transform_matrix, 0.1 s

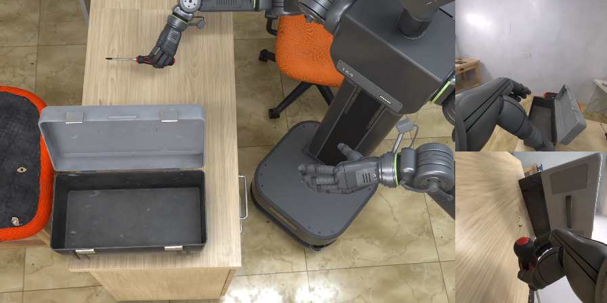R 312 -562 74, 50 -32 -81, 75 62 22, 25, tips 15 22 104, 21 57 105, 4 60 105, -11 55 102, -23 55 92. L 460 44 552, -12 -73 -67, -96 26 -12, 81, tips 13 10 103, 18 -89 104, 3 -89 105, -11 -90 102, -24 -88 86. Camera 914 107 1508, -33 -20 -92, -65 76 6
right matrix: -0.432 0.753 0.496 0.312 0.715 0.621 -0.321 -0.562 -0.550 0.216 -0.807 0.074; gripper: 0.025; thumb: 0.015 0.022 0.104; index: 0.021 0.057 0.105; middle: 0.004 0.060 0.105; ring: -0.011 0.055 0.102; little: -0.023 0.055 0.092
left matrix: -0.267 -0.957 -0.116 0.460 -0.627 0.264 -0.733 0.044 0.732 -0.123 -0.670 0.552; gripper: 0.081; thumb: 0.013 0.010 0.103; index: 0.018 -0.089 0.104; middle: 0.003 -0.089 0.105; ring: -0.011 -0.090 0.102; little: -0.024 -0.088 0.086

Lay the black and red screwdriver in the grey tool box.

right matrix: -0.317 0.751 0.579 0.344 0.715 0.590 -0.375 -0.533 -0.624 0.295 -0.724 0.136; gripper: 0.010; thumb: 0.017 0.059 0.085; index: 0.017 0.036 0.096; middle: 0.004 0.047 0.100; ring: -0.010 0.050 0.100
left matrix: -0.268 -0.957 -0.116 0.461 -0.626 0.264 -0.734 0.044 0.732 -0.124 -0.670 0.552
